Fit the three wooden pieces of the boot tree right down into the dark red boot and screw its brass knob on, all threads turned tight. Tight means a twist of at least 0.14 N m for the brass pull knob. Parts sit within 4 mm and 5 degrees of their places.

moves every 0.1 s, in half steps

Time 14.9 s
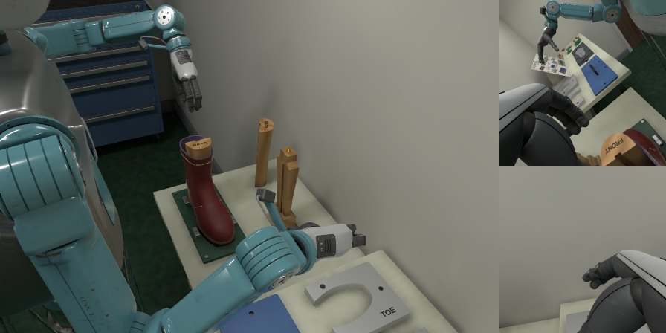C538 R534635379500566575600498501096t515488623i521606624m504606625e454652326 L457635495506600492450510586055t515488625i521419625m504418625e379603524

B515525564
B516527568
B515526567
B514524562
B512520553
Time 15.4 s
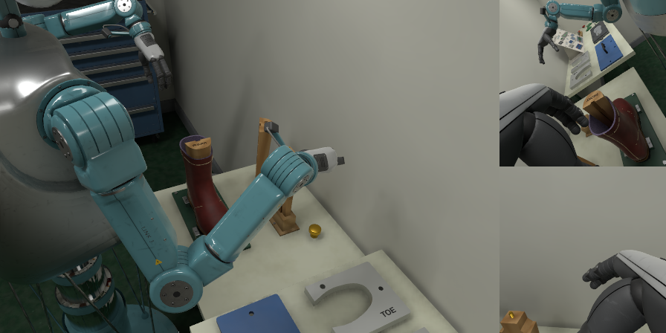C538 R533635426483566573597498524096t515488623i521606624m504606625e468652360 L432635522508599493432510573055t515488625i521419625m504418625e346603533

B509515540
B505509524
B502504509
hold
hold
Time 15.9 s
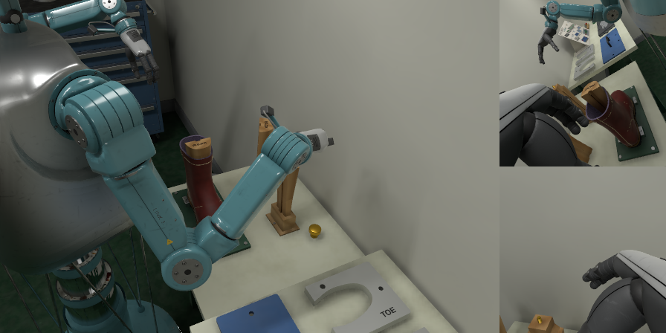C538 R530635442477566572595498532096t515488623i521606624m504606625e470652372 L421635529508599494426510567055t515488625i521419625m504418625e334603534

hold
hold
hold
hold
R499494509498502499500t500503501i500497501m500497500
R496488521496502499500t500508501i500492501m500491500
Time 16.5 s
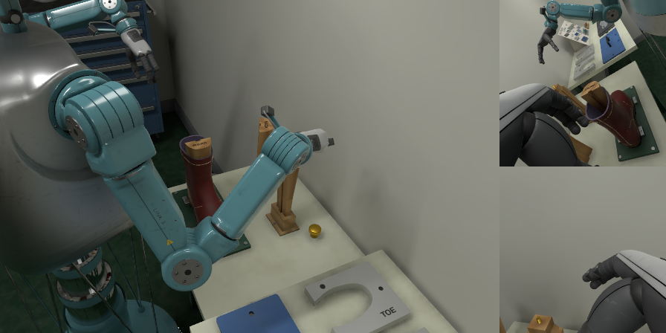C538 R530635442478566572595498531096t515488623i521606624m504606625e470652372 L421635529508599494426510567055t515488625i521419625m504418625e335603534

R491476542494504498500t500512501i500489501m500488500
R488464562489508498500t500512500i500488500m500488500
R484454578488510497500t500504500i500498500m500499500
R482448589486510496500t500514501i500491501m500496500
R480450597484512495500t500502500i500499500m500499500
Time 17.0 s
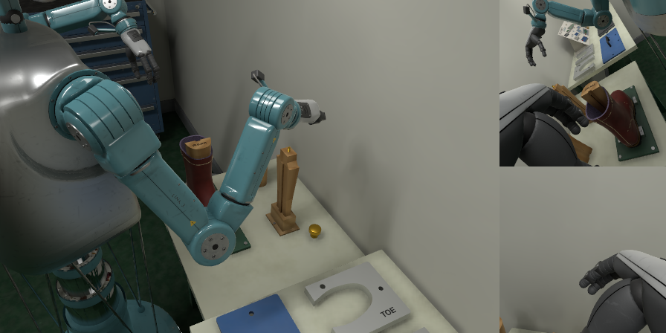C538 R527627457483572567597499526078t515501624i521593626m504594625e481648385 L421635530508599494426510567055t515488625i521419625m504418625e335603534

R480456599483514496500t500510500i500494500m500495500
R480474604482514495500t500496499i500502499m500498500
R477496607482514495500
R478522603482514495500
R480544597482512495500e491478561
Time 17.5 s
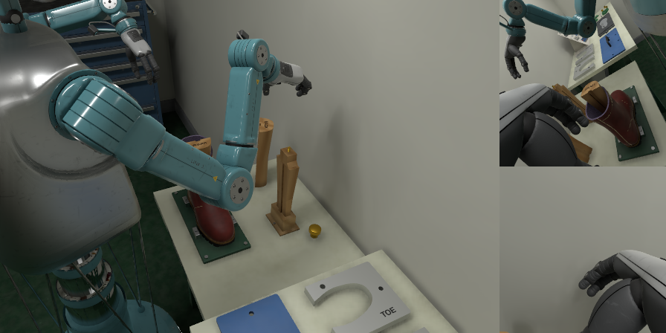C538 R522622486495584554599498512071t515504624i521590625m504591625e488638410 L421635530508599494426510567055t515488625i521419625m504418625e335603534

R482564586482512495500e498482539
R484576576484512495500e507480526
R484584571486512496500e512474525
R487584571486512496500e510468533
R487584571485512497500e489472550
